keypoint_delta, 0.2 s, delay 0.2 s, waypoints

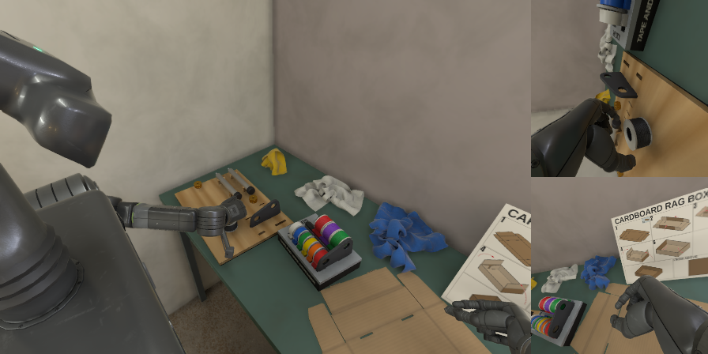R 355 531 274, -52 62 59, 84 26 47, 3, tips 15 33 124, 16 60 125, 6 44 74, -10 40 66, -21 39 60. L -143 672 676, -39 71 59, -83 0 -55, 46, tips 15 -5 125, 15 -88 126, 6 -44 74, -10 -40 66, -21 -39 59. Base. Camera 741, -2 60 80, 100 3 0

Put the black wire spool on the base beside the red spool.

R500501500498498498505500503t501500499i500500500m500499500r500500499l500500500 L498524500507500505493500495t500496500i500504500m500500499r500500500l500500499 B499501500
